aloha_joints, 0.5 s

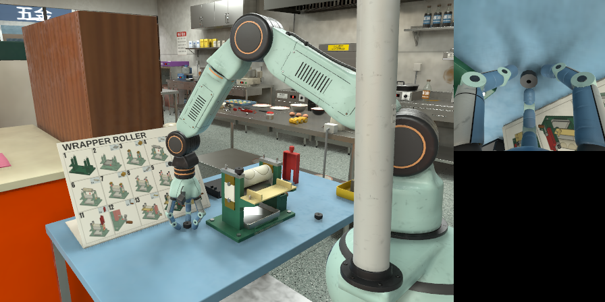R joints -19 48 94 -3 34 2, 499 179 18, 0 0 -100, 94 35 0, 38, tips 0 -27 147, 24 13 147, -23 13 147. Torso joints 310. Base. Camera -286 672 501, 74 -61 -27, -64 -77 0
[-0.335, 0.832, 1.641, -0.060, 0.588, 0.029, 0.27, 0.000, -0.027, 0.147, 0.024, 0.013, 0.147, -0.023, 0.013, 0.147, 0.310, 0.000, 0.000, 0.000]

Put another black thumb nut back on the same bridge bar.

[-0.335, 0.832, 1.642, -0.060, 0.586, 0.030, 0.19, 0.000, -0.022, 0.147, 0.019, 0.011, 0.147, -0.019, 0.011, 0.147, 0.310, 0.000, 0.000, 0.000]
